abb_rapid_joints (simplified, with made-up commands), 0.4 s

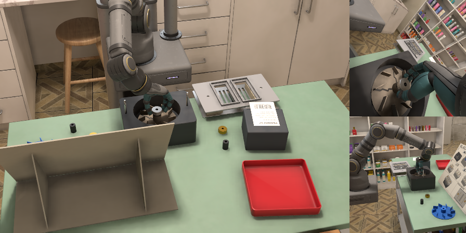R joints 20 32 10 86 28 79 -123, 472 1 865, 1 -1 -100, -22 98 -1, 34, tips 12 15 105, 20 62 105, 5 63 105. Torso joints 443. Base. Camera 1562 -183 1748, -75 16 -64, 22 98 0
MoveAbsJ [19.9,32.2,10.1,86.0,28.4,79.2,-122.8], v10, fine, tool0;
g_MoveTo 34.4;
Set_thumb [12.2,15.5,104.7];
Set_index [20.0,62.2,105.4];
Set_middle [4.8,62.7,105.1];
Set_torso [443.1];
Set_base [0.0,0.0,0.0];

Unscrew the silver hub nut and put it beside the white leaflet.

MoveAbsJ [18.3,9.9,6.3,117.7,47.3,37.0,-85.5], v400, fine, tool0;
g_MoveTo 38.6;
Set_thumb [12.6,13.1,104.7];
Set_index [19.8,65.1,105.3];
Set_middle [4.8,64.7,105.1];
